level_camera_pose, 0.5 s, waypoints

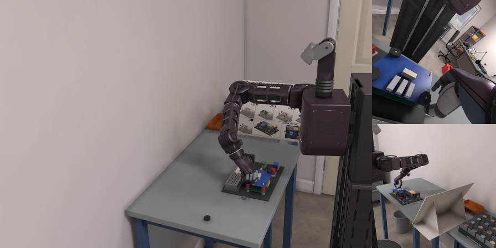R 213 929 1456, 0 100 0, 76 0 -65, 19, tips 10 16 104, 12 59 105, 6 37 62, -8 34 55, -18 33 50. Base. Camera 992, -2 41 91, 100 5 0
R553732614500600500576500435019t500500500i500500500m500500500r500500500l500500500 B500500500

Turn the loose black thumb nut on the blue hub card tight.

R556732621500600500576500435015t506505500i500501500m500500499l500500499
